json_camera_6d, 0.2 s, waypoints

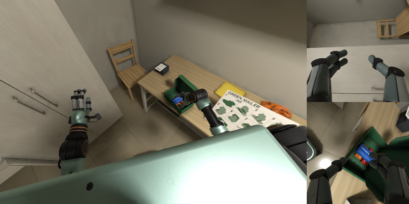R 207 -12 806, -20 10 98, 22 -96 14, 55, tips 0 -37 145, 12 35 146, -12 35 146. L -327 -28 495, -17 -86 49, -11 51 86, 50, tips 0 34 146, 12 -33 146, -12 -33 146. Base. Camera 858, 0 -53 -85
{"right": {"position": [0.207, -0.012, 0.806], "rotation": [-0.955, -0.245, -0.166, 0.222, -0.964, 0.142], "gripper": 0.055, "thumb": [0.000, -0.037, 0.145], "index": [0.012, 0.035, 0.146], "middle": [-0.012, 0.035, 0.146]}, "left": {"position": [-0.327, -0.028, 0.495], "rotation": [0.980, -0.091, 0.176, -0.107, 0.506, 0.856], "gripper": 0.050, "thumb": [0.000, 0.034, 0.146], "index": [0.012, -0.033, 0.146], "middle": [-0.012, -0.033, 0.146]}, "base": [0.000, 0.000, 0.000]}

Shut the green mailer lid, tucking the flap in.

{"right": {"position": [0.204, -0.015, 0.806], "rotation": [-0.944, -0.281, -0.171, 0.256, -0.954, 0.154], "gripper": 0.055, "thumb": [0.000, -0.037, 0.145], "index": [0.012, 0.035, 0.146], "middle": [-0.012, 0.035, 0.146]}, "left": {"position": [-0.328, -0.029, 0.497], "rotation": [0.980, -0.091, 0.174, -0.105, 0.508, 0.855], "gripper": 0.051, "thumb": [0.000, 0.034, 0.146], "index": [0.012, -0.033, 0.146], "middle": [-0.012, -0.033, 0.146]}, "base": [0.000, 0.000, 0.000]}
